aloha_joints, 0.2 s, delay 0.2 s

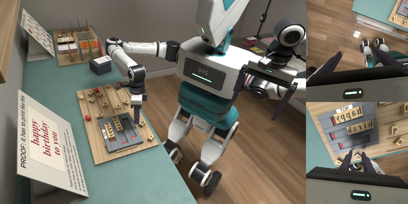R joints 96 47 -89 117 -84 93 120, 396 -178 73, 1 0 -100, -76 -65 -1, 38. L joints 151 57 -100 110 -42 115 -119, 280 265 335, 0 0 -100, 0 -100 0, 128. Torso joints 266. Base. Camera 928 330 779, -61 -48 -63, -64 76 5
[2.640, 0.997, -1.754, 1.926, -0.738, 2.015, -2.069, 1.00, 1.676, 0.819, -1.554, 2.045, -1.469, 1.616, 2.094, 0.30, 0.266, 0.000, 0.000, 0.000]

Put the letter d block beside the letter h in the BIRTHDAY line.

[2.637, 1.001, -1.755, 1.935, -0.741, 2.010, -2.068, 1.00, 1.676, 0.814, -1.585, 2.120, -1.473, 1.585, 2.703, 0.30, 0.269, 0.000, 0.000, 0.000]
